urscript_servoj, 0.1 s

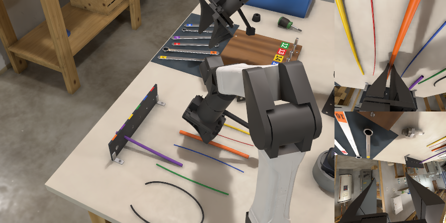R joints 5 8 106 24 54 -35, 479 -181 128, 48 63 -60, -81 59 -3, 75. L joints 43 12 115 38 106 49, 318 80 13, 36 5 -93, -13 99 0, 9. Camera 56 643 780, 39 -56 -73, -83 -56 -2
servoj([0.0940, 0.1350, 1.8558, 0.4205, 0.9472, -0.6129]) # right
rq_move(0) # right
servoj([0.7548, 0.2172, 2.0137, 0.6676, 1.8571, 0.8503]) # left
rq_move(225) # left

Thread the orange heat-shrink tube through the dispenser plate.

servoj([0.7529, 0.2024, 2.0034, 0.6977, 1.8557, 0.8448]) # left
rq_move(232) # left
